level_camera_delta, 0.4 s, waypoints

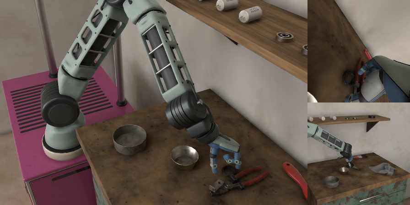R 205 652 599, 11 94 -33, 98 -5 20, 34, tips 12 7 105, 12 71 105, 5 37 63, -8 34 56, -18 33 50. Camera 682, 0 58 81, 100 0 0

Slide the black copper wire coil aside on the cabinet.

R507500508503494504501t500500500i500500500r500500500l500500500
